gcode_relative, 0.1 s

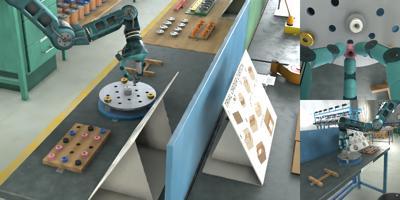R 537 -91 111, 0 0 -100, 8 100 0, 14, tips 0 -15 152, 14 8 152, -13 8 152. Base. Camera -131 -1537 940, 39 77 -50, 89 -45 1

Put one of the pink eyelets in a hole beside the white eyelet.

G91 G1 X1.3 Y0.2 Z-1.7 A0.0 B0.0 C0.0 S0.0
